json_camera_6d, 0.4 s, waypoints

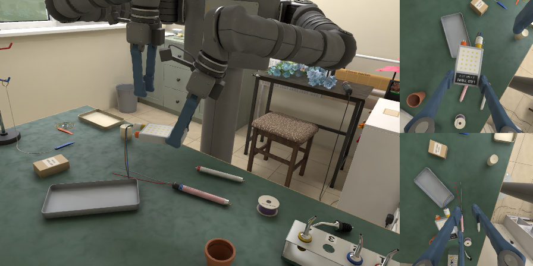R -142 -114 767, -9 88 46, 28 -42 86, 27. L -48 -2 692, -40 79 47, 20 -43 88, 64. Camera 491, 7 -90 -44
{"right": {"position": [-0.142, -0.114, 0.767], "rotation": [-0.954, -0.212, 0.211, 0.284, -0.418, 0.863], "gripper": 0.027}, "left": {"position": [-0.048, -0.002, 0.692], "rotation": [-0.894, -0.448, -0.017, 0.196, -0.425, 0.884], "gripper": 0.064}}

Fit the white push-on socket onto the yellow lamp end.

{"right": {"position": [-0.180, -0.143, 0.805], "rotation": [-0.953, -0.219, 0.208, 0.284, -0.423, 0.861], "gripper": 0.088}, "left": {"position": [-0.159, 0.008, 0.680], "rotation": [-0.910, -0.361, -0.204, -0.027, -0.439, 0.898], "gripper": 0.055}}
